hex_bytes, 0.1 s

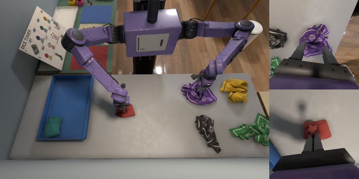R -88 897 291, 0 100 0, 100 0 8, 8. L 407 825 408, 0 100 0, 5 0 100, 61. Base. Camera 1757, -1 91 42, 100 1 0

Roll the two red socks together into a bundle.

7F183985D80780681AEA08008008008008008005AD800800800
